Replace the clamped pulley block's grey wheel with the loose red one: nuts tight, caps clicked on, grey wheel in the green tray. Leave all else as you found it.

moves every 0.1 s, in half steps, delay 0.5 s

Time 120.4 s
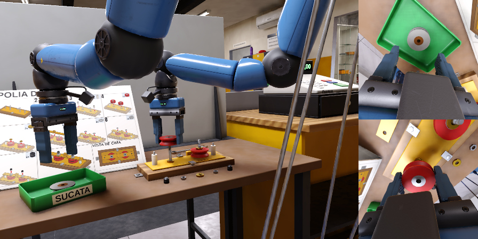C508 R495545442500600500593500464057e567495409 L430543403500600500536500593070e488488348

R501518499
R500528500
R500532500
R500534500
R500534500
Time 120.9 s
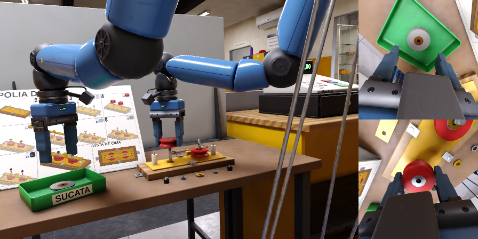C508 R495546442500600500593500464057e567495409 L430543403500600500536500593070e488488348

R500522500501500501500
R500512500501500501513
hold
hold
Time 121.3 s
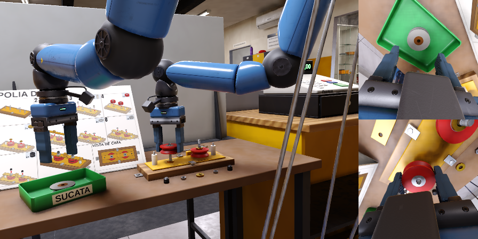C508 R495552442501600500593499464057e567495409 L430543403500600500536500593070e488488348

hold
hold
hold
hold
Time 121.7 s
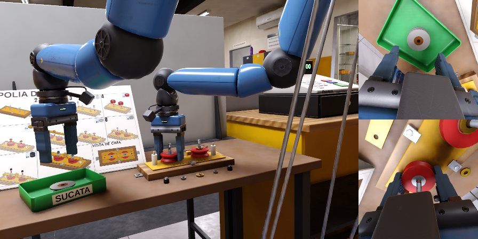C508 R495557442500600500593500464057e567495409 L430543403500600500536500593070e488488348

hold
R501486499
R501472499
R500458500
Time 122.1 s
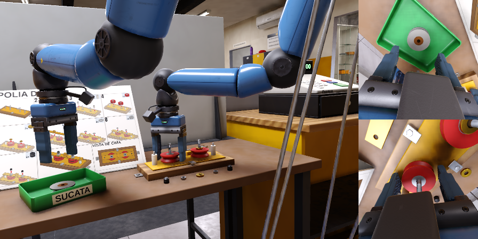C508 R494557442500600500593500464070e567495409 L430543403500600500536500593070e488488348

R500450500
R500448500
R503454497500496500464
R523468483499482499500
R546486464499468499500
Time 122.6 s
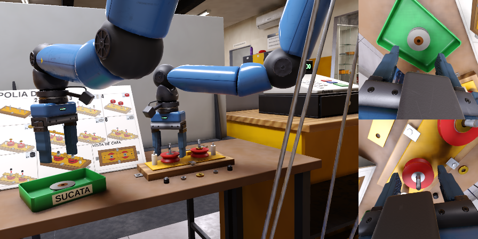C508 R495553442500600501593500464070e568495408 L430543403500600500536500593070e488488348

R565506448500452500500
R575522441500442500500
R568538448500438500500
R552550460500438500500
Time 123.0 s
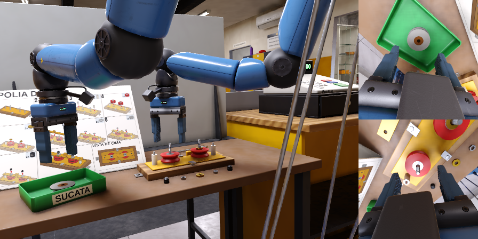C508 R495542441500600501594501467070e567495408 L430543403500600500536500593070e488488348

R530550476499448499500
R514540488499460499500
R504522496500478500500
hold
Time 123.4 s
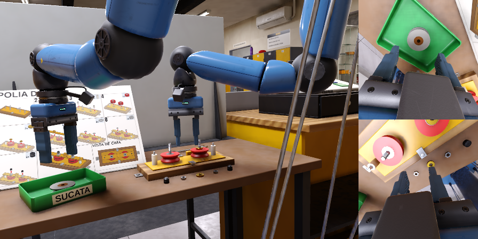C508 R510545430499600500600500505034e581499402 L430543403500600500536500593070e488488348

R500500500
hold
R501502501
R500514500
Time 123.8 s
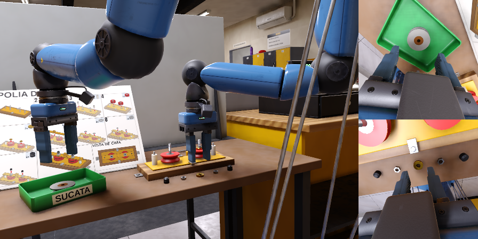C508 R516555425500600500592500540034e591499398 L430543403500600500536500593070e488488348

R500528500
R500536500
R501538499
R500528497
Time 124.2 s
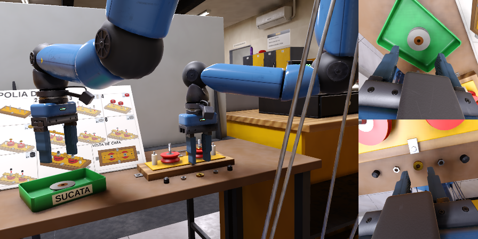C508 R516555425500600500591500541034e591499398 L430542403500600500536500593070e488488348

R499516499
hold
hold
R500500500500500500466
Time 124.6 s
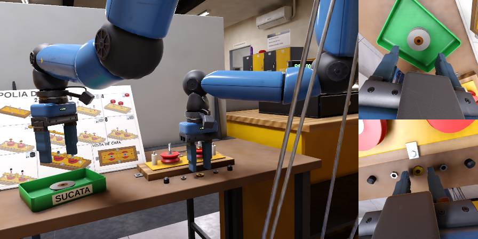C508 R516562425500600500591500541034e591499398 L430543403500600500536500593070e488488348

hold
hold
hold
hold
hold
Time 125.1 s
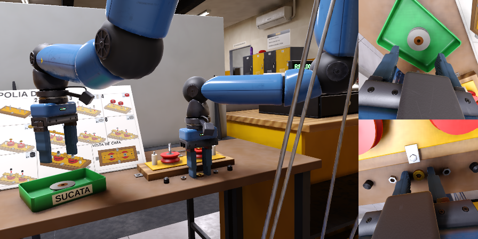C508 R516565425500600500591500541034e591499398 L430543403500600500536500593070e488488348

hold
hold
hold
hold
R500492500
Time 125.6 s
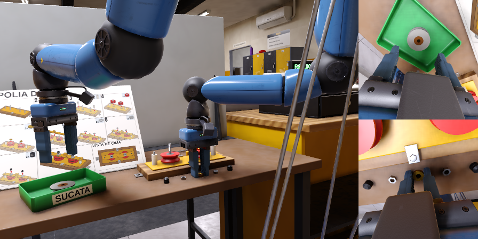C508 R515565425500600500591500541021e591499398 L430543403500600500536500593070e488488348

R500482500
R496470504
R488458511
R473446521
R462440530
R452442538
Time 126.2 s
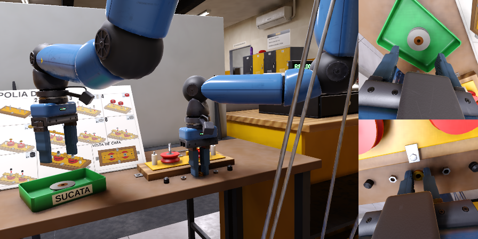C508 R515564425500600500591500541021e591499398 L430543403500600500536500593070e488488348

R446446543
R446456543
R451470539
R462486530
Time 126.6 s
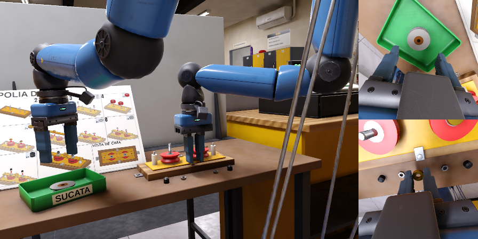C508 R511553428499600500591500541021e587499399 L430542403500600500536500593070e488488348

R473498521
R486500512
R496498504
R500500500
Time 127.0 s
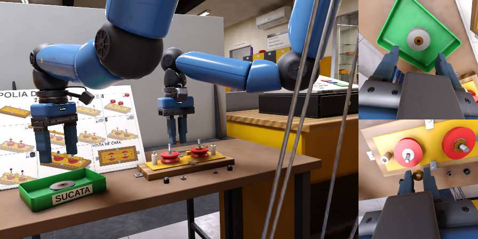C508 R500543438500600500591500541021e574497405 L430543403500600500536500593070e488488348

hold
hold
R500506500
R499512499
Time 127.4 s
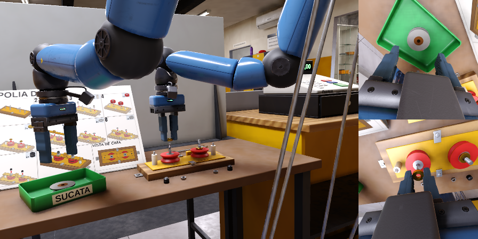C508 R495542442500600500591500541021e567495409 L430543403500600500536500593070e488488348

R501516499
R501516499
R500512500
R500504500
hold
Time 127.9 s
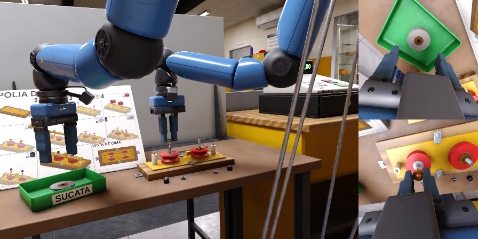C508 R494543442500600500591500541021e567495409 L430543403500600500536500593070e488488348

hold
R500506500
R500516500
R500524500
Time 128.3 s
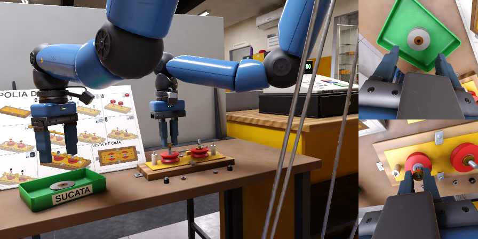C508 R495546442500600500591500541021e567495409 L430543403500600500536500593070e488488348

R500528500
R500520500
R500510500500500500513
R500504500
hold
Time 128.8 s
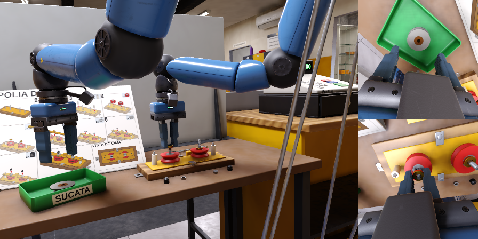C508 R495548442500600500591500541021e567495409 L430543403500600500536500593070e488488348

hold
hold
hold
hold
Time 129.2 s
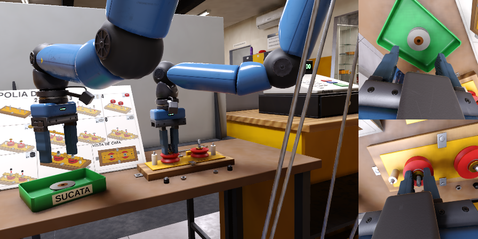C508 R495552442500600500591500541021e567495409 L430543403500600500536500593070e488488348

hold
R500484500
R500468500
R500456500
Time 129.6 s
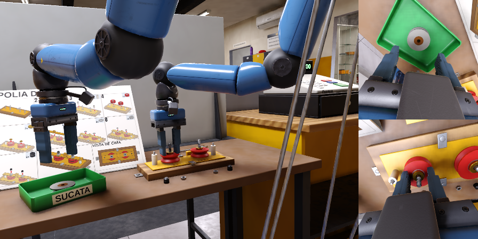C508 R495552442500600500591500541034e567495409 L430543403500600500536500593070e488488348

R503452503500500500505
R510466522
R521488546
R530506565
R535518575
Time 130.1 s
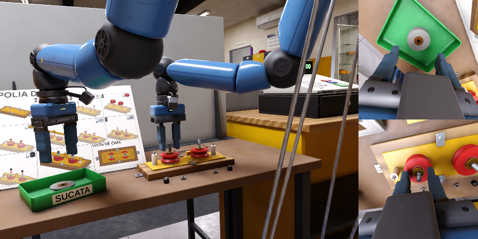C508 R495548442500600500591500541034e567495409 L430543403500600500536500593070e488488348

R537528576
R535532575
R533532568
R529528558
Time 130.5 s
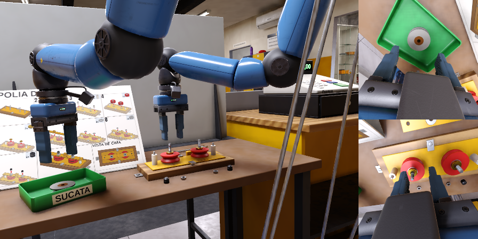C508 R498542449500600500591500541039e567495410 L430543403500600500536500593070e488488348

R521522546
R514514532
R508506515
R502502504
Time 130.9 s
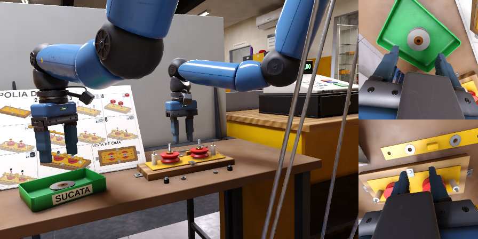C508 R506549466500600500591500541039e569494415 L430543403500600500536500593070e488488348

hold
hold
R501514499
R500528500
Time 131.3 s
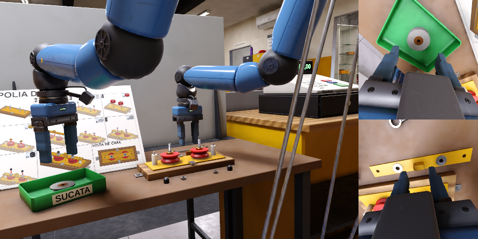C508 R510553474500600500591500541039e568493420 L430543403500600500536500593070e488488348

R500536500
R499538499
R500530497
R500516500
R500506500
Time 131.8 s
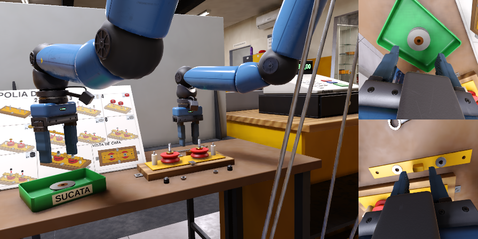C508 R510555475500600500591500541039e568493420 L430543403500600500536500593070e488488348

hold
hold
R500500500500500500461
hold
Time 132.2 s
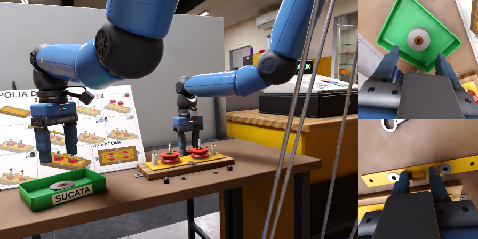C508 R510562474500600500591500541039e568493420 L430543403500600500536500593070e488488348

R500498500
hold
hold
hold
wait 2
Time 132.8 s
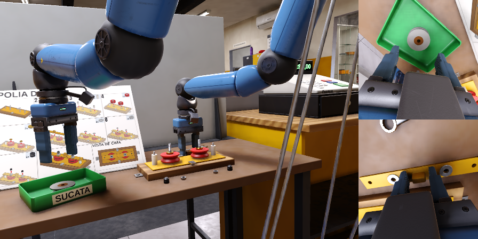C508 R510563475500600500591500541039e568493421 L430543403500600500536500593070e488488348

R501492499
R501482499
R498464496
R498448487
R496434472
R493428454
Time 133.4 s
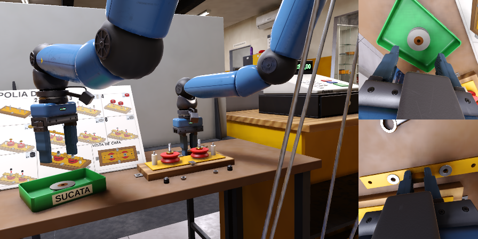C508 R510563475500600500591500541024e568493421 L430543403500600500536500593070e488488348

R491434438
R489446426
R489462423
R489476428
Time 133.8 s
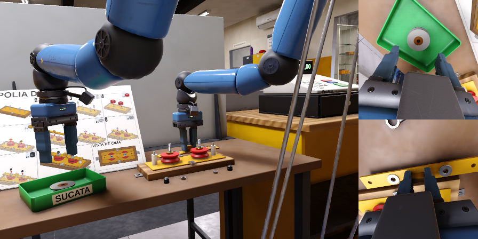C508 R510556473500600500591500541024e569493419 L430543403500600500536500593070e488488348

R493492442
R495502461
R497502479
hold
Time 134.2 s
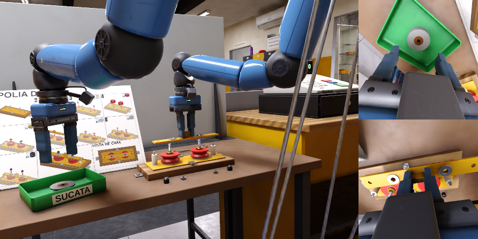C508 R508542460500600501591500541024e571495413 L430543403500600500536500593070e488488348

hold
hold
R501504499
R501510499
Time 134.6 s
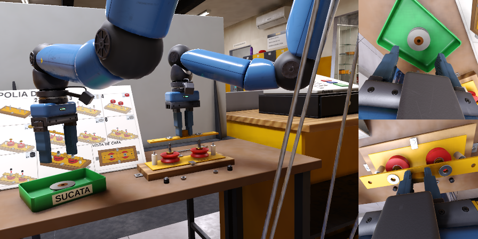C508 R506540448500600500591500541024e574497408 L430543403500600500536500593070e488488348

R501514499
R500514500
R500514500
R500514500
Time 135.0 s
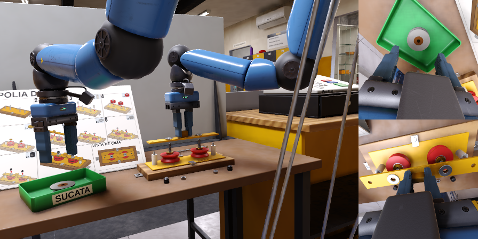C508 R506540447500600500591500541024e574497408 L430543403500600500536500593070e488488348

hold
hold
hold
hold
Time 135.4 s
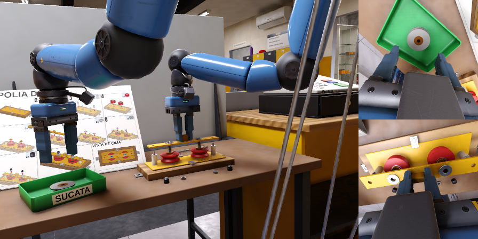C508 R506544447500600500591500541024e575497408 L430543403500600500536500593070e488488348

R500506497
R499514499
R500514500
R500512500500500500515
hold
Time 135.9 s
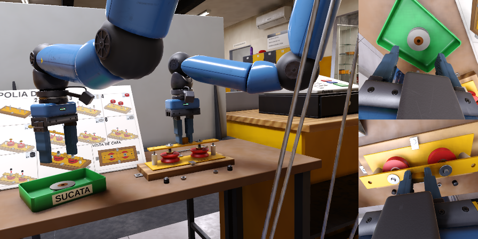C508 R506546447500600500591500541024e575497407 L430543403500600500536500593070e488488348

hold
hold
hold
hold
